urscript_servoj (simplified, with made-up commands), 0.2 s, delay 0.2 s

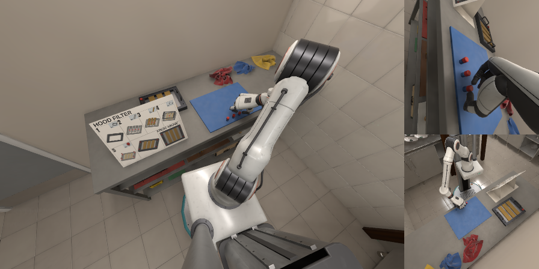R joints 50 35 109 -105 -59 34, 512 -311 885, 29 -17 -94, 51 86 0, 13, tips 24 42 155, 24 91 157, 9 62 105, -14 57 93, -30 56 84. Torso joints 591. Base. Camera 5 134 1640, 47 -15 -87, -31 -95 0
servoj([0.8767, 0.6133, 1.9022, -1.8336, -1.0232, 0.5951])
rq_move(231)
set_thumb([0.024, 0.042, 0.155])
set_index([0.024, 0.091, 0.157])
set_middle([0.009, 0.062, 0.105])
set_ring([-0.014, 0.057, 0.093])
set_little([-0.030, 0.056, 0.084])
set_torso([0.591])
set_base([0.000, 0.000, 0.0000])

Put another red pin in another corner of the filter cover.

servoj([0.8774, 0.6250, 1.9025, -1.8275, -1.0164, 0.5778])
set_thumb([0.024, 0.043, 0.155])
set_index([0.024, 0.091, 0.156])
set_ring([-0.014, 0.056, 0.093])
set_base([0.000, 0.000, 0.0002])
